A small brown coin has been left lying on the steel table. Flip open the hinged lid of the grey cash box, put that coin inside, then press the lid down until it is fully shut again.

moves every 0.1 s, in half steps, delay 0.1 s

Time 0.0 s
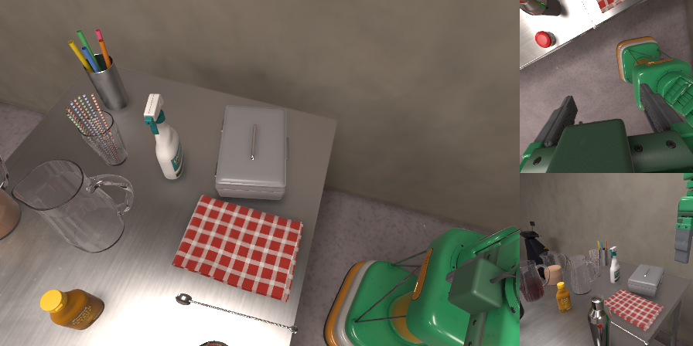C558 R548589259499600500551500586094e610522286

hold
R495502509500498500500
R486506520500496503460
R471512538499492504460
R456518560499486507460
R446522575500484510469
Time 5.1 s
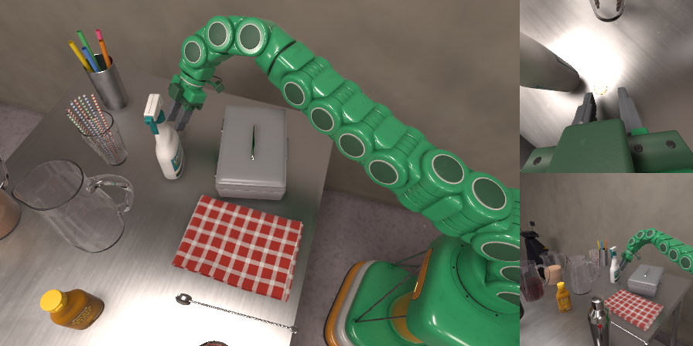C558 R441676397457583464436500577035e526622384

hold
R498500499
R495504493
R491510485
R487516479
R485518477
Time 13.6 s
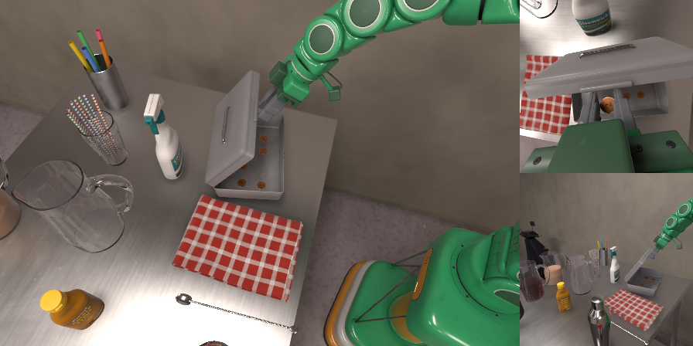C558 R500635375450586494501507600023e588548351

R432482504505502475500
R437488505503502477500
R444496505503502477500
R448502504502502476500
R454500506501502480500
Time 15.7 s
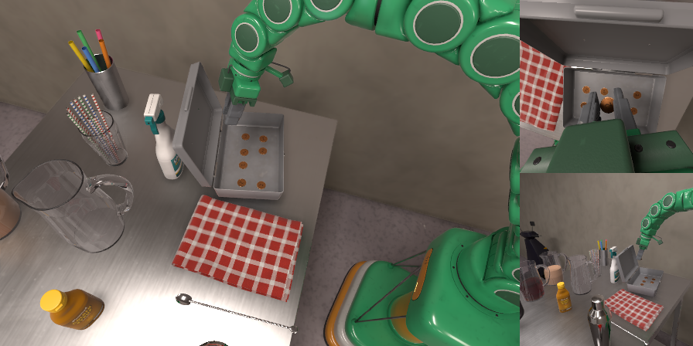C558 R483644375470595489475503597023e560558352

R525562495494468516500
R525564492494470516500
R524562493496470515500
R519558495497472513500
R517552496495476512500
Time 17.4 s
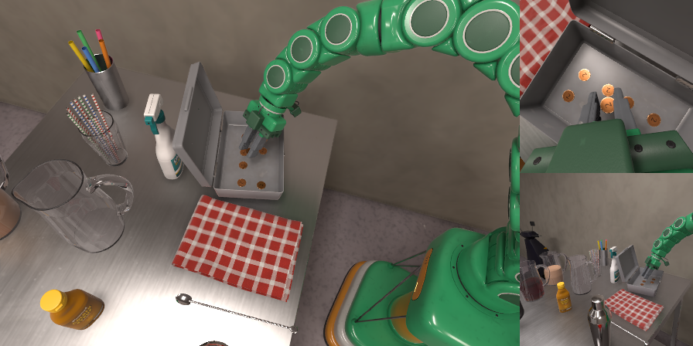C558 R493672372460586467436500577023e571576373

R509534495
R507532495
R505526497
R504522498
R501514498
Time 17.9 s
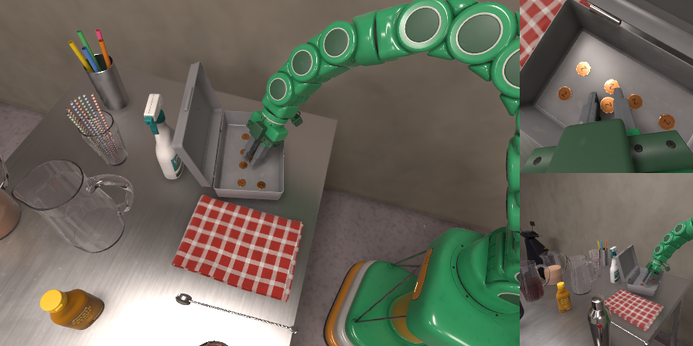C558 R495681371460586467436500577023e571580375

R501508498500500500511
R500504500
hold
hold
hold
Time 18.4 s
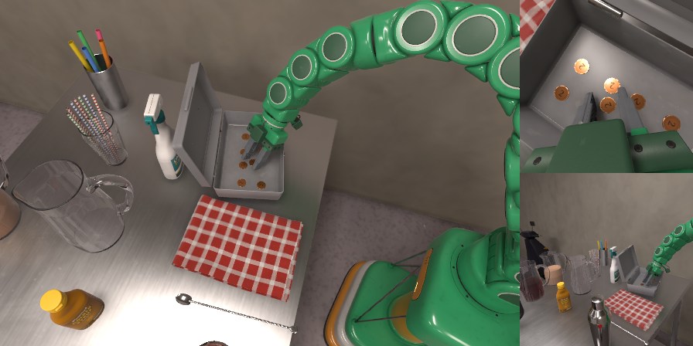C558 R495683371460586467436500577034e571582376

hold
R499482502504494498500
R499462504508488499526
R495442512516482500500
R493428518520476501500
R489420522521472499500
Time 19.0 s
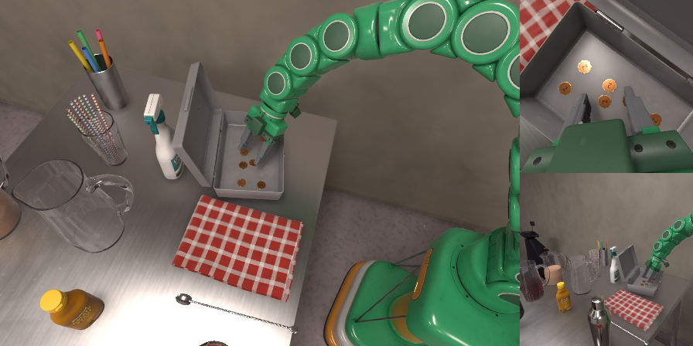C558 R495674373464589471428494569058e570576373

R484416526523472501500
R481420526521474499500
R476418529523474501500
R476422529521472499500
R473422530523472501500
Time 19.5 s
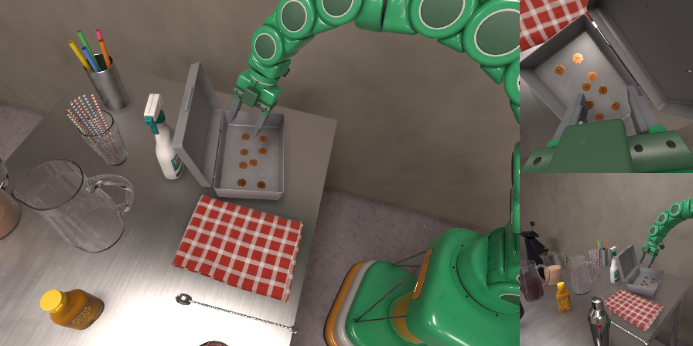C558 R490651380470594481413482546060e566564364

R470426530523472501500
R463428529521474499500
R459434528521474499500
R454434524521474499500
R445440520520476501500
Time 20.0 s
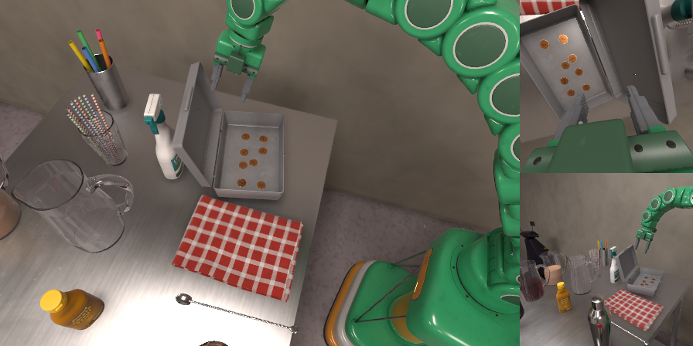C558 R481631388474596494405475518060e557559359

R438456516517480501500
R436480509510488500500
R435504506504496501500
R446528502e451548509
R457546501e465540510
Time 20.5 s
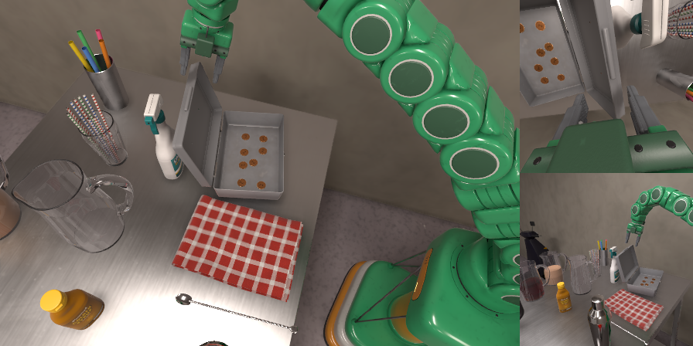C558 R465624390474597501403474503060e541567356

R472550503502500501500
R479550503
R486544501
R492542501
R494532501
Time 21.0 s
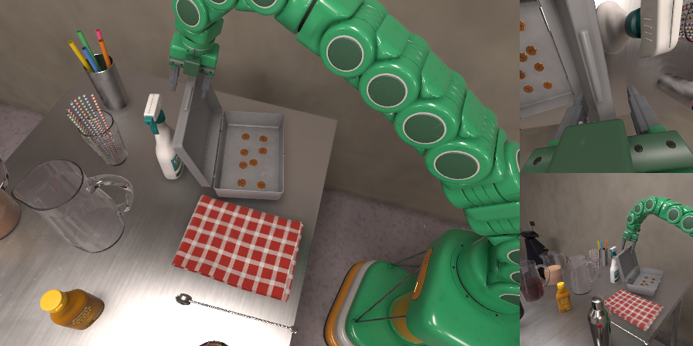C558 R458637390474597501403474503060e535575358

R496518502
R498508499
R500502500
hold
hold
R508494499
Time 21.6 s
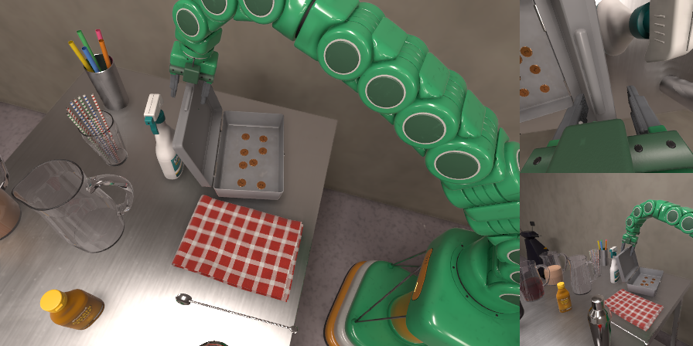C558 R457641391474597501404474503060e534577358

R518488497
R535480492499500502500
R547474487499500504500
R548476485500500510500
R551484482500500513500
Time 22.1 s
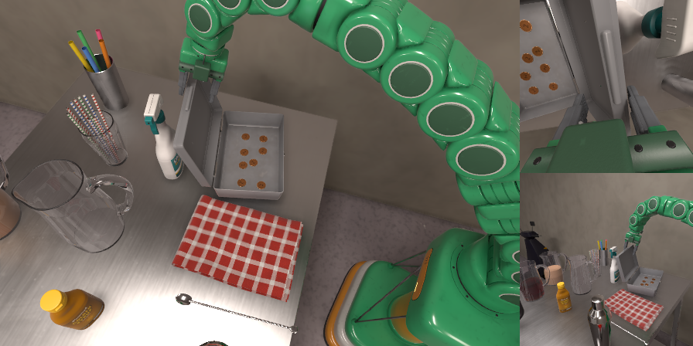C558 R464637389472596501404472503060e542569356

R551488482501500514500
R552492481500500516500
R556496479500498518500
R561498480500498518500
R566504482501500521500
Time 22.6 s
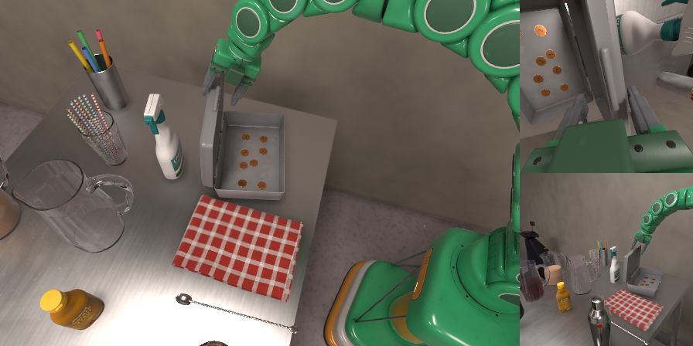C558 R478635385458591502409458503060e564556354

R568514483501500521500
R571522489499500523500
R572532494501500524500
R569544498500500526500
R562550497500500526500
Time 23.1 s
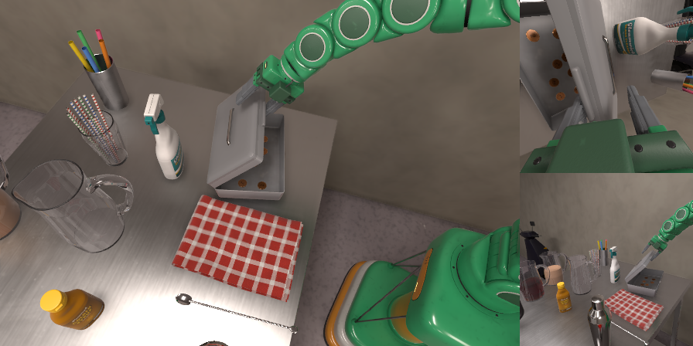C558 R497640381439580502421439503060e593554358

R555560496501500521500
R547568497502498517500
R535566498500498510500
R526560500
R518552500
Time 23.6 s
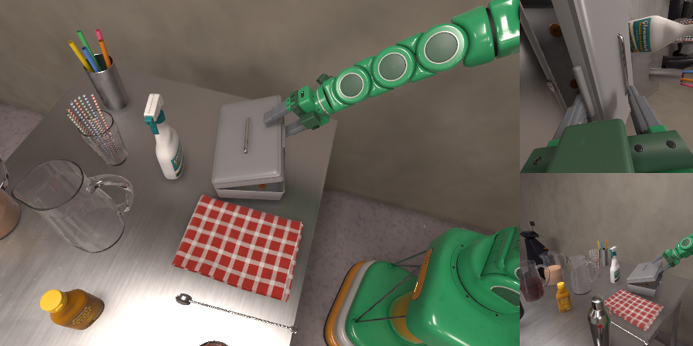C558 R510656381425566502434425502060e614571372

R513540500
R510530500
R508524499
R506520499
R503522500
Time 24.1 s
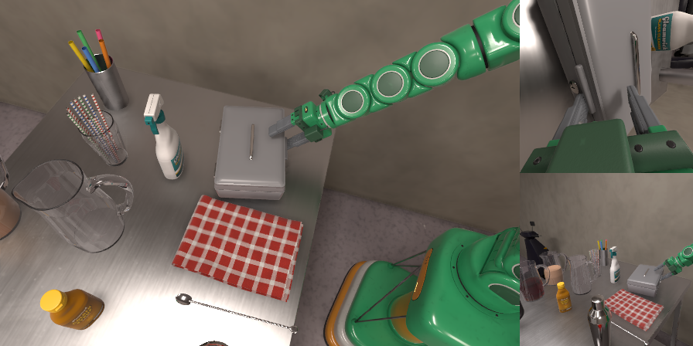C558 R514667381426567502433426502060e615579376

R501518498
R501514498
hold
R501510498500500497500
hold
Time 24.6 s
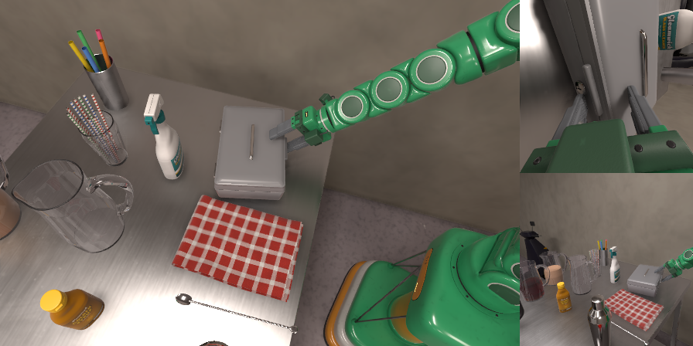C558 R514670381425566503434425502061e615582378

hold
R501504498
R504496498
R517482498499500494500
R533468498499500494500
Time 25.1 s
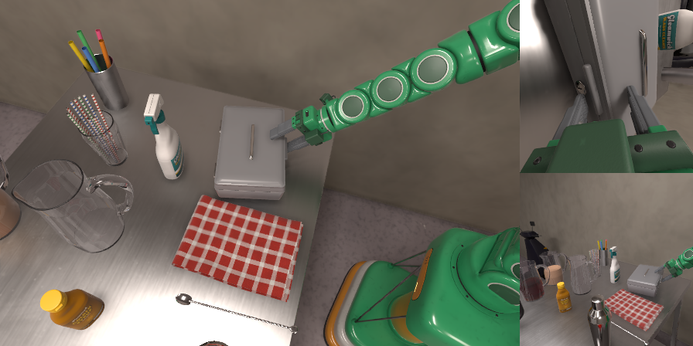C558 R515670381425567503434425502060e615581378

R540458499499500492500
R540450499
R540446499501500493500
R537448499499500492500
R523464501
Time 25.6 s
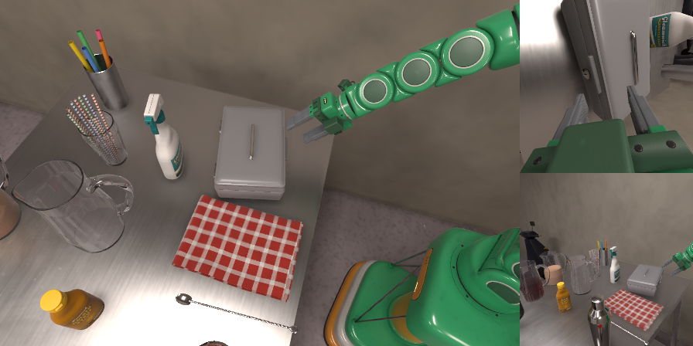C558 R526657380430571503429430502060e623569370

hold
hold
hold
hold
hold
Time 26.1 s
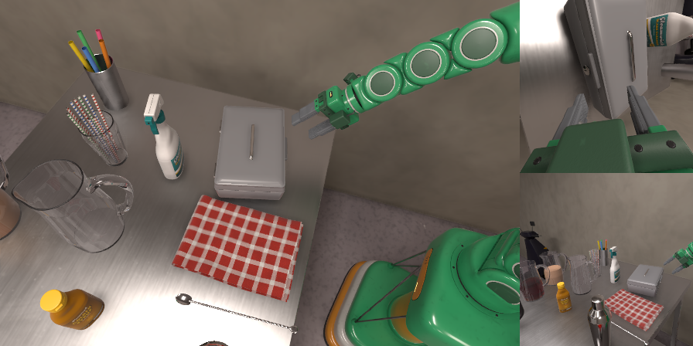C558 R527654380431572503428431503060e626565367

hold
hold
hold
hold
hold
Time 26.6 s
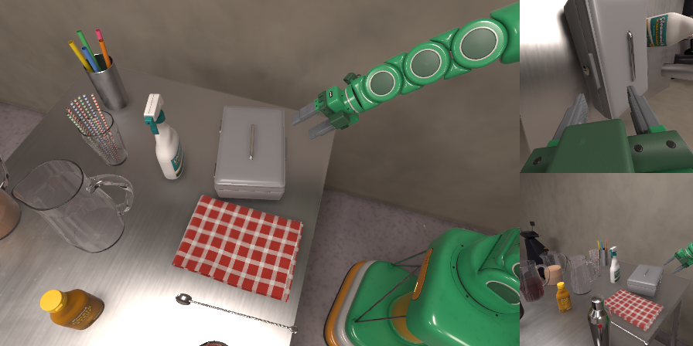C558 R527654380431572502428431503060e626565367

done
